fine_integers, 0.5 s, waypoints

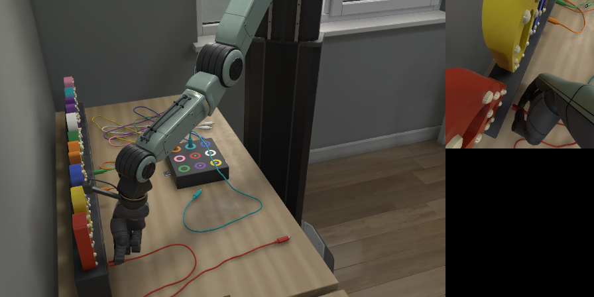R 729 -246 47, 65 12 -75, -66 -39 -64, 0, tips 22 42 128, 25 67 131, 8 54 76, -13 52 67. Base. Camera 1377 190 840, -81 -22 -53, -26 97 -1
72915,-24575,4663,-21678,13582,-7200,0,2227,4202,12811,2453,6694,13085,822,5386,7554,-1345,5209,6735,0,0,0

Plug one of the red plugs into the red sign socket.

73593,-25550,4940,-21667,13565,-7206,52,2649,5987,11908,2883,4951,12029,820,5384,7564,-1343,5206,6744,8,0,-1
